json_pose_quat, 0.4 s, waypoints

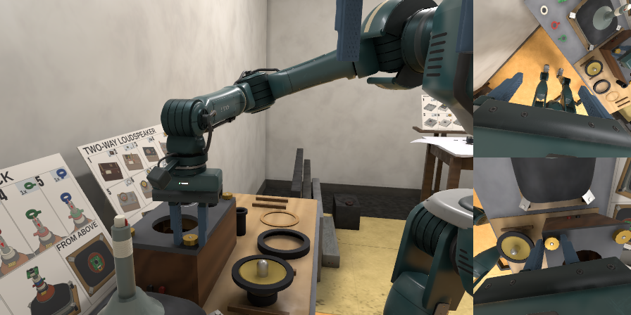R 504 -204 147, 0 0 -100, 87 -49 0, 33. L 401 113 444, 0 0 -100, 0 -100 0, 110. Base. Camera 630 329 417, -36 -90 -23, -93 38 -1
{"right": {"position": [0.504, -0.204, 0.147], "rotation": [0.001, -0.863, -0.505, 0.000], "gripper": 0.033}, "left": {"position": [0.401, 0.113, 0.444], "rotation": [0.000, 1.000, 0.001, 0.000], "gripper": 0.110}, "base": [0.000, 0.000, 0.000]}

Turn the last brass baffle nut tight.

{"right": {"position": [0.504, -0.205, 0.148], "rotation": [0.001, -0.734, -0.679, 0.000]}, "left": {"position": [0.401, 0.114, 0.444]}}
